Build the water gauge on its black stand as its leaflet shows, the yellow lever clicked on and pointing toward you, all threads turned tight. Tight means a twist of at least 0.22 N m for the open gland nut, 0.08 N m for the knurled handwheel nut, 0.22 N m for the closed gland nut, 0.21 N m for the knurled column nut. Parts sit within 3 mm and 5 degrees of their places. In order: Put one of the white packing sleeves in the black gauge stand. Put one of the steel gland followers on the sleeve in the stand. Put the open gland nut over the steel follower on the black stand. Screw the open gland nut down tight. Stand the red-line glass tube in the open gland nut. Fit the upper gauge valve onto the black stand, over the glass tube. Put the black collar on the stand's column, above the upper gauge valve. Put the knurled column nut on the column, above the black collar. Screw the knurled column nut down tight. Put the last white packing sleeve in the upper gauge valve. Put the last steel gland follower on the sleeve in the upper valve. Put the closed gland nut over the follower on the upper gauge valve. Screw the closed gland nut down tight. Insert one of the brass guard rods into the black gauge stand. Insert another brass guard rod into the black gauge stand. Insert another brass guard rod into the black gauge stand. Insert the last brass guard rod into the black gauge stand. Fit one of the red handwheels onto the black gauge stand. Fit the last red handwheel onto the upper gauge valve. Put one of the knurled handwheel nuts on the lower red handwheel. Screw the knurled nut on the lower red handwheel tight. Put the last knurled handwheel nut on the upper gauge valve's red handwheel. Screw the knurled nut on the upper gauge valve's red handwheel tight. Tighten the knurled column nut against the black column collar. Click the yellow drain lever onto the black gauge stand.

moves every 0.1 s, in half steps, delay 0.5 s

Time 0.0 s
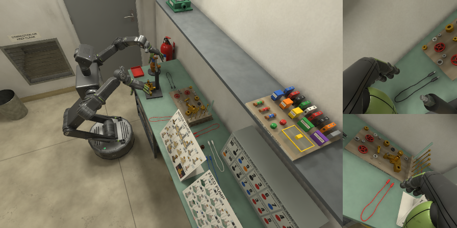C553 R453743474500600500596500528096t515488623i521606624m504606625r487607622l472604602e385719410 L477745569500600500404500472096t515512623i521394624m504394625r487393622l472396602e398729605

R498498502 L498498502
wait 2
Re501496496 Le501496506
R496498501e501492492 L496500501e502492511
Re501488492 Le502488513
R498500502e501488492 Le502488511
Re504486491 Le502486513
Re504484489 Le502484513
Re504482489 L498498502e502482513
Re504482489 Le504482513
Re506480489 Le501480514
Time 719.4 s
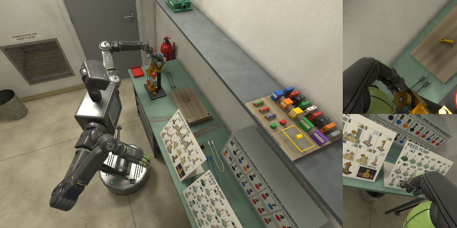C553 R466731341500600500600500495096t515488623i521606624m504606625r487607622l472604602e397716290 L484755565500600500401500484019t515472624i524439625m505436625r490460560l479460555e385707552

L500498500500510500500r500499498l500499498
L502498501500514500500
L500498500499516502500
L500498500499516502500t502465485r499498499
L501498498500516500500
L501498498500516500500
L501498498500516500500
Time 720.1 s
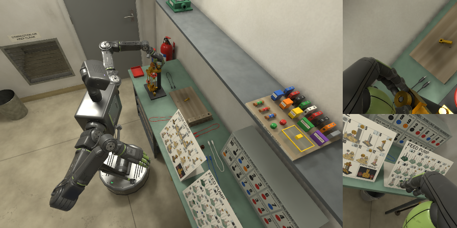C553 R466731341500600500600500495096t515488623i521606624m504606625r487607622l472604602e397716290 L484755565501600500401501489019t516472624i524439626m505436625r490459557l478459552e385708552

L501498498500516500500t499466485
L501498498499518502500
L501498498499518502500
L501498498500516500500
L501498498500516500500
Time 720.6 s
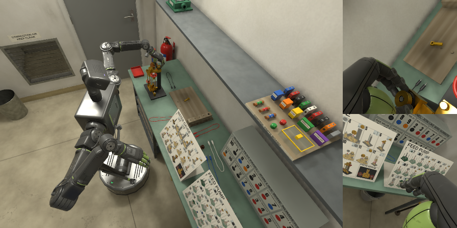C553 R466731341500600500600500495096t515488623i521606624m504606625r487607622l472604602e397716290 L484755565501600500400501504019t518472624i524438626m504437625r490457556l478458551e387711553

L502498496500516500500t497466485
L502498496500512500500
hold
L502498496499504502500
Lt496466485
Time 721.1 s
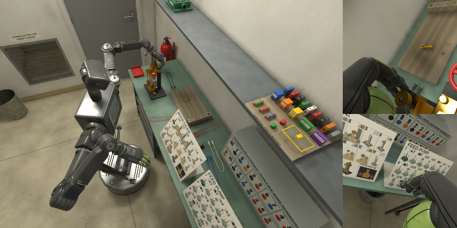C553 R466731341500600499600500495096t515488623i521606624m504606625r487607622l472604602e397716290 L484755565501600500402501519018t518471624i524438626m504438625r490457556l478458551e389713554

hold
hold
L501498498500506500500t495466485
L501498498500510500500
L503498499500512500500
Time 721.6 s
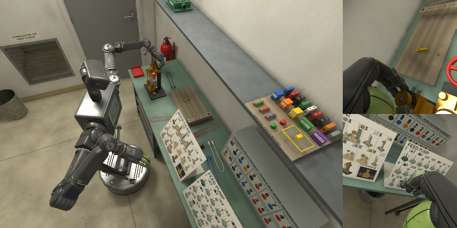C553 R466731341500600499600500495096t515488623i521606624m504606625r487607622l472604602e397716290 L484755565500600500403500526018t518472624i524438626m504438625r490457556l478458551e390714554

L503498499500512500500
hold
hold
hold
L504498497501510503500t495466485m502516491
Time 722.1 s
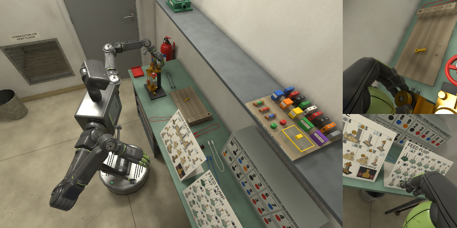C553 R466731341500600500600500495096t515488623i521606624m504606625r487607622l472604602e397716290 L484755565501600500405501530018t516472624i524438626m504438625r490457556l478458551e390714554

L504498497502518501500
L502498496500520500500
L502498496499520502500
L503498499499520502500m500516492
L503498499500520500500
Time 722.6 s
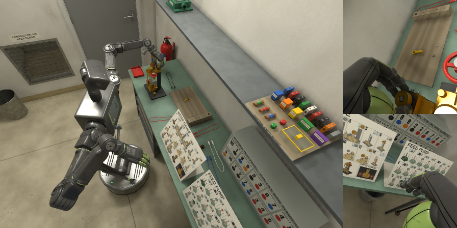C553 R466731341500600499600500495096t515488623i521606624m504606625r487607622l472604602e397716290 L484755565501600500406501534018t516472624i524438626m504438625r490457556l478458551e392715555

hold
L503498499500506500500
Lt500465486m498515493
hold
hold
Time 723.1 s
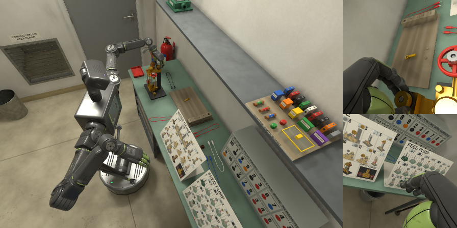C553 R466731341500600500600500495096t515488623i521606624m504606625r487607622l472604602e397716290 L484756565500600500413500549019t513472624i524439626m507437625r490457556l478458551e395717556

L503498499502508501500
L504498502502516501500t501465485m499516492
L504498502500520500500
L503498499500520500500
L503498499500520500500
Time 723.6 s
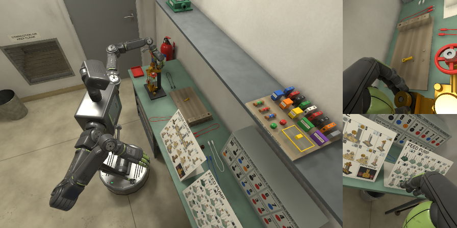C553 R466731341500600500600500495096t515488623i521606624m504606625r487607622l472604602e397716290 L484755565500600499415501553019t513472624i524440625m507437625r490457556l478458551e396717556

L503498499500520500500
hold
L503498499
hold
hold
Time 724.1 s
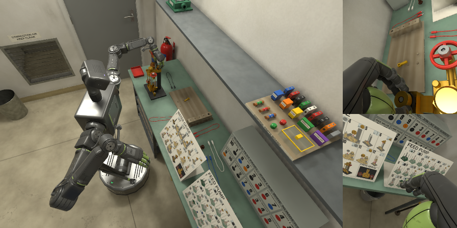C553 R466731341500600500600500495096t515488623i521606624m504606625r487607622l472604602e397716290 L484756565500600500424501565019t515473624i524440626m507437625r490457556l478458551e400719557

L503498499500510500500
L503498499500518500500
L503498499502520501500
L503498499502520501500
L503498499500522500500t494465484
L501498498500520500500
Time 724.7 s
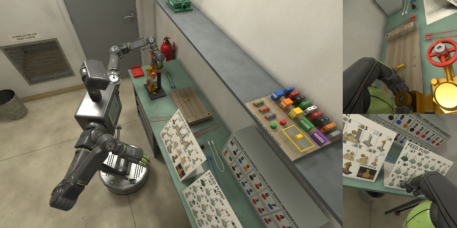C553 R466731341500600500600500495096t515488623i521606624m504606625r487607622l472604602e397716290 L484756565500600499429501570019t517472624i524439626m506437625r490457556l478458551e402719557

L501498498499514502500
hold
hold
hold
Lt498482494i498510497m500508497
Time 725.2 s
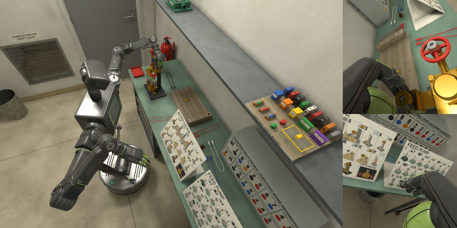C553 R466731341500600499600500495096t515488623i521606624m504606625r487607622l472604602e397716290 L484756565501600500442501581019t519473624i524439626m506437625r490457556l478458551e407721557

Lt501500500i500501500m500501500
Lt500502500i500498500m500498500
Lt500504500i500496500m500495500
Lt500506499i500489499m500490500r500501502l500501501
Lt500506500m500492500r501504503l500501504
Lt500502500i500494499r500501505l500501503
Li500499500r500501504l501501505
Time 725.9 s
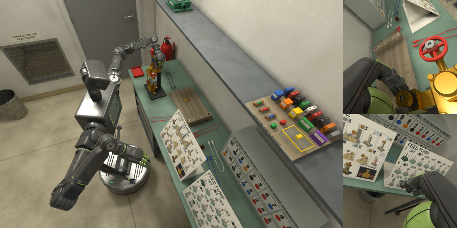C553 R466731341500600499600500495096t515488623i521606624m504606625r487607622l472604602e397716290 L484756565500600499444501583022t515475624i524437626m506438625r490457556l478458551e408722557

L499498497502482501500t500498500r500498505
L499498497503452499500r500501505l500500503
L498496499501432498500r500501504l500500502
L496496500500426500500l500500502
L498498499500424500500r500500501e439478487
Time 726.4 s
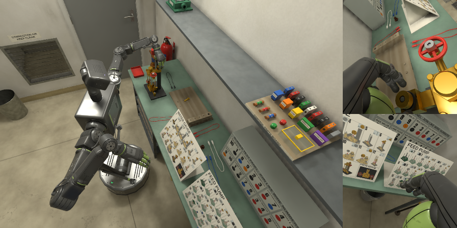C553 R466731341500600499600500495096t515488623i521606624m504606625r487607622l472604602e397716290 L484756565500600499444500583037t515480624i524427625m506428625r490459560l478460555e408722557

L501498498501424498500
L501498498501424498500l501501501
L498498499500426500500
L501496498500442500500
L502496496500472500500
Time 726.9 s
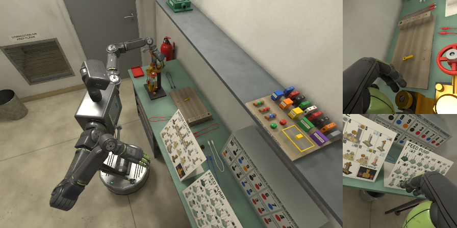C553 R466731341500600499600500495096t515488623i521606624m504606625r487607622l472604602e397716290 L484756565499600500408499538036t515479624i524428625m506428625r490460566l478460559e393716555

hold
hold
hold
hold
Lt500496500i500505500m500504500
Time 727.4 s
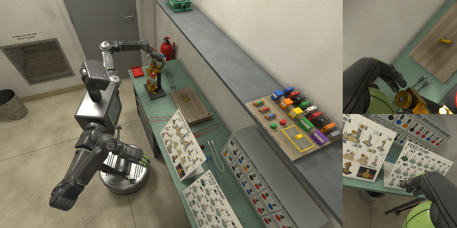C553 R466731341500600500600500495096t515488623i521606624m504606625r487607622l472604602e397716290 L484755565500600500401500485036t515479624i524428625m506428625r490460566l479461560e386707552

hold
Li500505500m500504501
Lt500497501i500505500m500504501
Lt500497500i500505500m500504500
Lt500496500i500505500m500505500
Lt500501500i500505500m500506500
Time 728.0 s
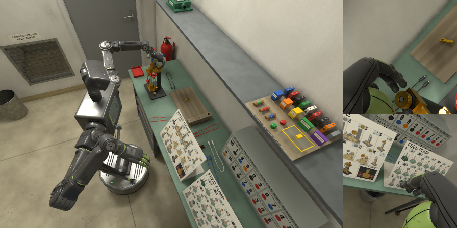C553 R466731341500600499600500495096t515488623i521606624m504606625r487607622l472604602e397716290 L484755565500600500401500485032t515477624i524430625m506430625r490460566l479461560e386707552

Li500501500m500502500
Lt501490498i499504499m500504498r500500499l500500499
Lt502479494i498508497m500507496r500500497l500500497
Lt503472491i498512496m499510495l501500497
Lr500500497
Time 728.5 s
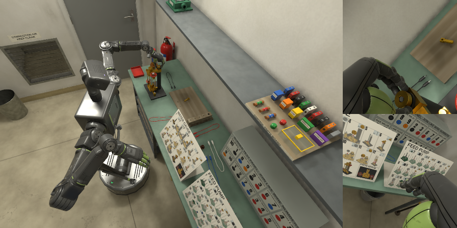C553 R466731341500600500600500495096t515488623i521606624m504606625r487607622l472604602e397716290 L484755565500600500401500485023t515474625i524437626m506435626r490460566l479461560e386707552

Lt503474491i498513496m499512495r500500497l501499497
hold
Lr500500497
Lr500500497l500500498
hold
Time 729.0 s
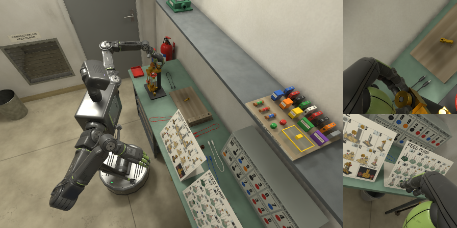C553 R466731341500600500600500495096t515488623i521606624m504606625r487607622l472604602e397716290 L484755565500600500401500485019t515472624i524439625m506437625r490460563l479461557e386707552

L502498501r500499497l500500498
hold
hold
L502500501500506500500i497512495r499499499l500499499
L502498501500514500500
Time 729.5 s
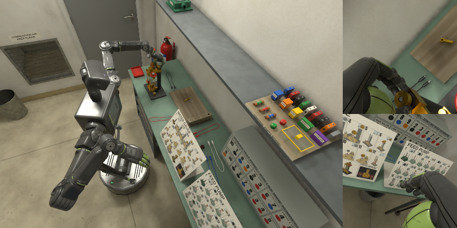C553 R466731341500600500600500495096t515488623i521606624m504606625r487607622l472604602e397716290 L484755565500600500401500485019t515472624i524439626m506437625r490460559l479460553e386707552

L502498501500518500500
L502498501500520500500r500498499l500499499
L502498501500520500500
L503498499500518500500
Lt499474491
L501498498500504500500
